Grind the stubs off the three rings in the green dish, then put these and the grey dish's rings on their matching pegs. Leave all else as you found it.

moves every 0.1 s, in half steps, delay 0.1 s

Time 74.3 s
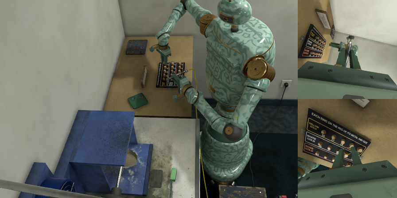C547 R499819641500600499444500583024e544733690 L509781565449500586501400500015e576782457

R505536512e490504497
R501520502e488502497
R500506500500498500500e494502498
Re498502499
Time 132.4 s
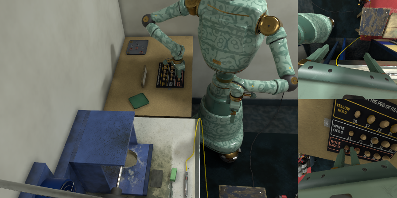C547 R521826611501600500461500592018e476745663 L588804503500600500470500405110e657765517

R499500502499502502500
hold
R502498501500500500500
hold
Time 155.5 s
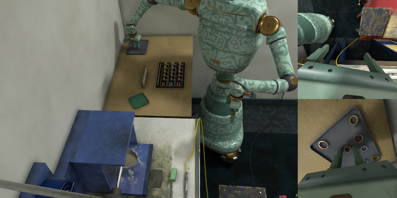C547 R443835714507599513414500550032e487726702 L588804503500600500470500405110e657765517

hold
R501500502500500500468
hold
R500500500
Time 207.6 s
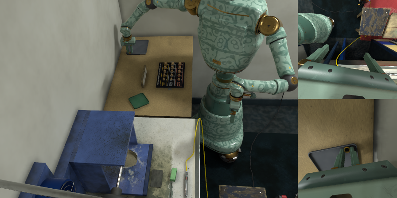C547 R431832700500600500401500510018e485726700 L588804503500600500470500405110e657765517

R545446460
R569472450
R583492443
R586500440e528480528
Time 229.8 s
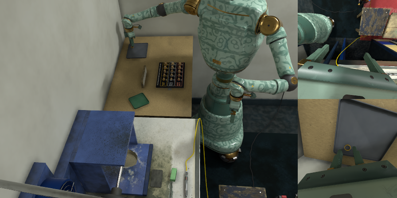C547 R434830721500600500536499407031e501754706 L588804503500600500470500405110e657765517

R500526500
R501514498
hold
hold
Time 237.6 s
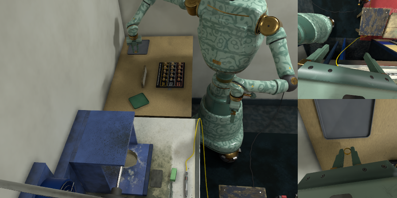C547 R446824685500600500598500518022e494719711 L588804503500600500470500405110e657765517

R554498444501438498500
R556502444501438498500
R554500444500440500500
R554500442498440499500
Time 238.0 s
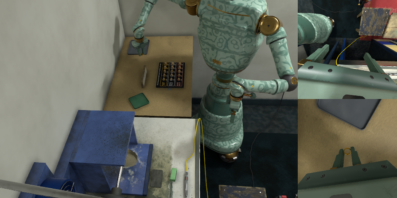C547 R458823673500600501579500561022e494717711 L588804503500600500470500405110e657765517

R554500442499438498500
R554498442501438498500
R554500444500440500500
R554500444500438500500
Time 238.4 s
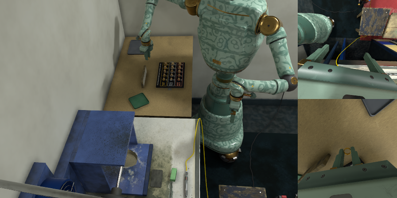C547 R469823662500600500548499588022e493718709 L588804503500600500470500405110e657765517

R554500444500438500500
R552500441500440500500
R554500442500440500500
R556498444501438498500
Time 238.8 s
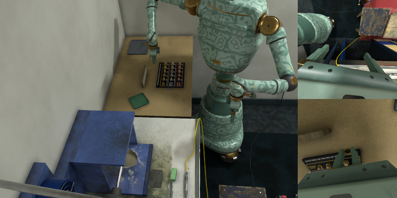C547 R483823648500600500496500600022e487722703 L588804503500600500470500405110e657765517

R553500446501440498500
R548504449500444500500
R540508457498450499500
R528512470498462499500e482516464
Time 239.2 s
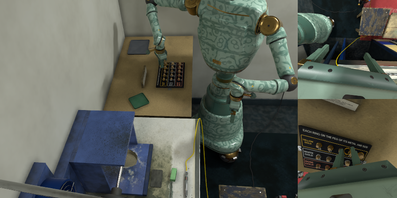C547 R494824636500600500453500588022e482728694 L588804503500600500470500405110e657765517

R517516484500476500500
R506510491500488500500
hold
hold
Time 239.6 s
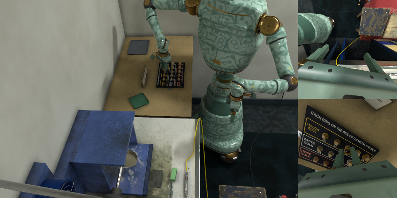C547 R497827633500600500439500579022e480730690 L588804503500600500470500405110e657765517

hold
hold
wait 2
R499512502
R499524504
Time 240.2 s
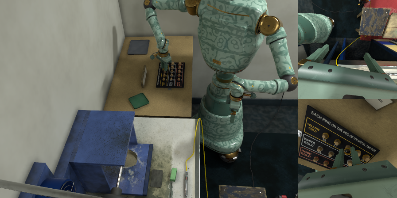C547 R497828633500600500440500580022e480730690 L588804503500600500470500405110e657765517

R499528502
R500526500500500500510
R500516500500500500507
R500504500
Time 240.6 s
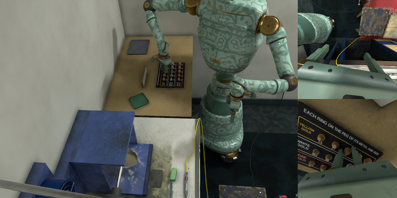C547 R497833633500600500440500580029e480733688 L588804503500600500470500405110e657765517

hold
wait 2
R500496500
R500482500500500500503
R503462503500500500540
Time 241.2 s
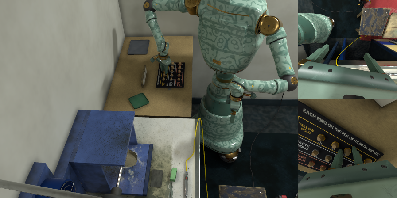C547 R497832633500600500440500580029e480732689 L588804503500600500470500405110e657765517

R509440513500500500540
R515424521500502500540
R512418516500502500538
R503420505
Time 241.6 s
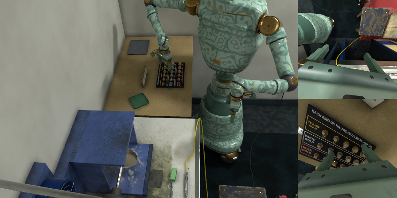C547 R499820636500600500440500580101e483726696 L588804503500600500470500405110e657765517

R499434498502502501500
R497456495
R499478498
R500494500
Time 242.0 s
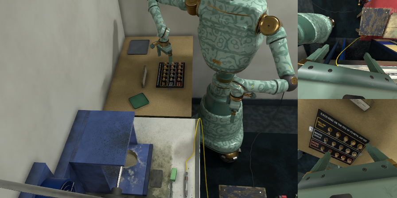C547 R499806636500600500441500581110e486722701 L588804503500600500470500405110e657765517

hold
hold
hold
hold
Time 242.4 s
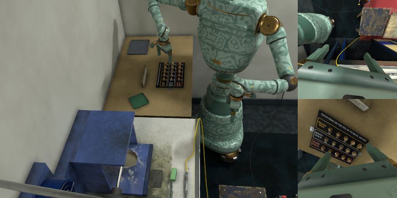C547 R499805636500600501441500581110e486722701 L588804503500600500470500405110e657765517

hold
hold
hold
hold
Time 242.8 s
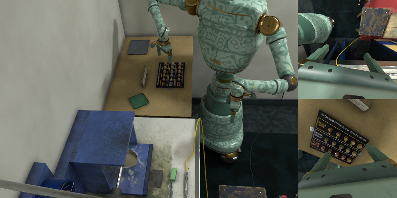C547 R499805636500600501441500581110e486722701 L588804503500600500470500405110e657765517

done
